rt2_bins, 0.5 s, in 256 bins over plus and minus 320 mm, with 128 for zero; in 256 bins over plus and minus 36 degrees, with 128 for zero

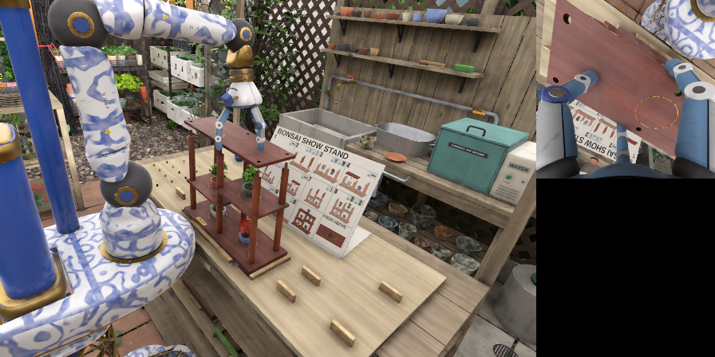R 347 -75 342, 1 -20 -98, -1 98 -20, 114, tips 0 -54 149, 65 28 148, -64 28 147. Base. Camera -127 -695 640, 60 66 -46, 77 -64 8

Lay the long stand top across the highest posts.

0 127 126 125 127 128 128 77 128 128 128 128 128 128 128 128 128 128 128 128
